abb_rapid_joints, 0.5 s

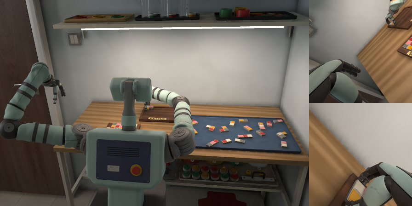R joints 118 26 -79 60 -142 81 -138, 733 40 868, 9 2 -100, 100 2 9, 46, tips 13 9 105, 18 68 106, 3 68 105. L joints 114 139 -44 117 159 -115 56, 334 421 1092, 0 0 -100, -100 0 0, 81, tips 13 10 103, 18 -89 104, 3 -90 105. Torso joints 83. Base. Camera -880 -293 1643, 90 16 -41, 16 -99 -3
T_ROB_R: MoveAbsJ [118.1,26.4,-78.9,59.7,-141.6,81.3,-138.2], vmax, fine, tool0;
T_ROB_R: g_MoveTo 45.9;
T_ROB_R: Set_thumb [13.2,9.4,104.6];
T_ROB_R: Set_index [17.8,67.8,105.7];
T_ROB_R: Set_middle [3.5,68.0,105.4];
T_ROB_L: MoveAbsJ [113.6,139.0,-44.2,116.6,159.4,-114.7,56.5], vmax, fine, tool0;
T_ROB_L: g_MoveTo 80.6;
T_ROB_L: Set_thumb [12.7,10.3,103.3];
T_ROB_L: Set_index [17.8,-89.0,104.3];
T_ROB_L: Set_middle [3.5,-89.5,105.2];
Set_torso [82.8];
Set_base [0.0,0.0,0.0];

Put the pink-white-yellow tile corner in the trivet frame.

T_ROB_R: g_MoveTo 55.3;
T_ROB_R: Set_thumb [13.0,5.1,104.6];
T_ROB_R: Set_index [17.8,73.3,105.6];
T_ROB_R: Set_middle [3.5,73.7,105.4];
